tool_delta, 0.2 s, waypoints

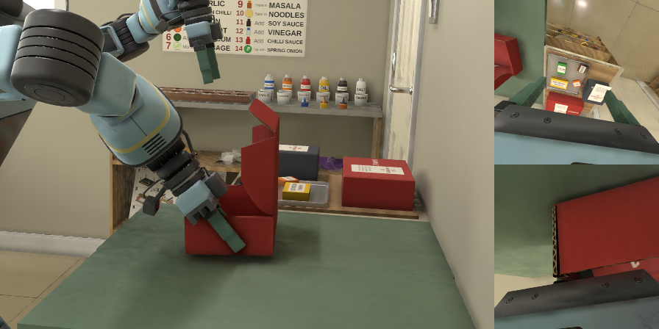R -4 358 1086, 65 76 -4, 7 0 100, 9. L -77 126 1576, 26 97 -2, 9 0 100, 110. Base. Camera 1192, 1 20 98, 100 -4 0

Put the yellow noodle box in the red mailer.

R500499500500500500498 L500499500500500500500 B499519486
